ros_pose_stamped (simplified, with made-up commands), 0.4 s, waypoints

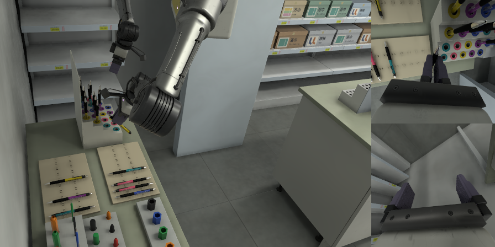R 303 -221 143, 31 -4 -95, 14 99 0, 94. L 280 199 145, 48 -9 -87, 0 -99 11, 8. Base. Camera 249 1186 871, -17 -79 -59, -98 12 12
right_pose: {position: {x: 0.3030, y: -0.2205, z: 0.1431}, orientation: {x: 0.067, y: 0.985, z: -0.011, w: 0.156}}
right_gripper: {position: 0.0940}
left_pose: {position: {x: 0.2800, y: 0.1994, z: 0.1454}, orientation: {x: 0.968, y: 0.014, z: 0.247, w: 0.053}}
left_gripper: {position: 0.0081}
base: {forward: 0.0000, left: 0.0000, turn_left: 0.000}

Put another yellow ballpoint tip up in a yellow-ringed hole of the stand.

right_pose: {position: {x: 0.3029, y: -0.2204, z: 0.1431}, orientation: {x: 0.067, y: 0.985, z: -0.011, w: 0.156}}
left_pose: {position: {x: 0.3113, y: 0.1163, z: 0.1828}, orientation: {x: 0.879, y: -0.045, z: 0.471, w: 0.052}}
left_gripper: {position: 0.0001}
